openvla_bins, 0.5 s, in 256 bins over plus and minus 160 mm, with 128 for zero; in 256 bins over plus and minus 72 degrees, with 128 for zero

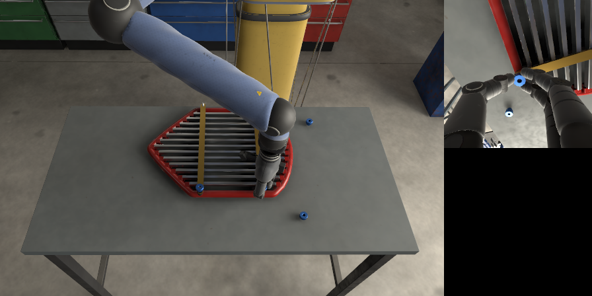R 131 124 1099, -1 59 80, 37 -75 56, 10, tips 0 -17 176, 15 15 177, -15 16 177. Base. Camera 1881, 1 -59 -81

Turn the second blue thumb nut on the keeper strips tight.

126 127 129 127 183 203 0 128 128 128 128 128 128 128 128 128 128 128 128
